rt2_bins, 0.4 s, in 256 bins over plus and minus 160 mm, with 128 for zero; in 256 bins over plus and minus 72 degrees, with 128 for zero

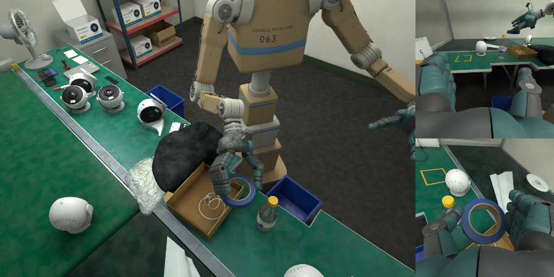R 667 -349 279, 86 -13 -49, -1 -97 25, 102, tips 0 -64 181, 43 64 184, 14 64 184, -14 64 184, -43 64 184. L 589 356 218, 50 -87 -7, -87 -50 1, 156, tips 0 97 180, 43 -93 183, 14 -93 183, -14 -93 183, -43 -93 183. Camera 1030 -519 966, -65 13 -75, 23 97 -4

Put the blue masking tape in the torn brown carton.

0 99 93 80 128 131 134 112 128 128 128 128 128 128 128 128 128 128 128 128 128 128 128 128 128 128 128 128 128 0 128 128 128 128 128 128 128 128 128 128 128 128 128 128 128
